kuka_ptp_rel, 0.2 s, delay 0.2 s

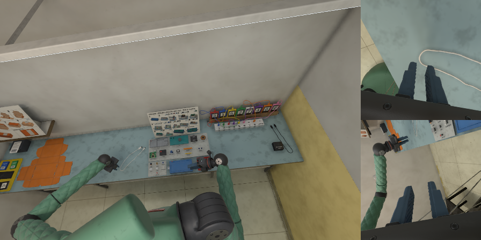R joints -26 9 20 135 83 -95 28, 382 -233 293, 19 88 -43, -21 -39 -90, 24. L joints 39 57 -74 104 55 -71 97, 617 347 83, 1 1 -100, 73 -69 0, 16. Torso joints 934. Base. Camera 71 -211 1422, 52 -4 -85, -27 -96 -11

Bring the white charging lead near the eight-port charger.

L: PTP_REL {A1 -0.03, A2 -0.08, A3 -0.01, A4 -0.14, A5 -0.02, A6 0.05, A7 -0.05}
